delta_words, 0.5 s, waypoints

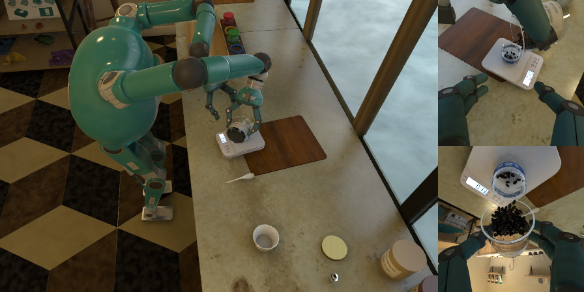R 88 856 773, -27 78 -56, 91 2 -41, 62, tips 0 -43 145, 12 37 146, -12 36 146. L 37 874 881, 43 78 -46, -73 0 -68, 78, tips 0 48 146, 12 -46 147, -12 -47 146. Base. Camera 983, 1 78 63, 100 -1 0

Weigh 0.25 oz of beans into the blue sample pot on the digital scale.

R down 1 away 1 tipaway 0 close 15t500539488i500468491m500468491 L down 1 away 1 tipaway 0 open 1t500501500i500500500m500501501 B500500500
